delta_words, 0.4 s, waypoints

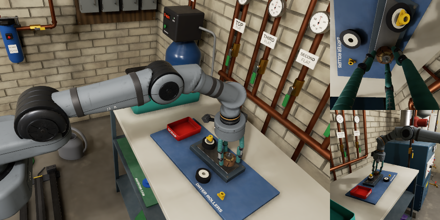R 283 676 661, 20 98 9, -11 -6 99, 56. Base. Camera 1602, 4 58 81, 100 -7 0

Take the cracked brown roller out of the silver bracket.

R up 10 close 9 B500500500
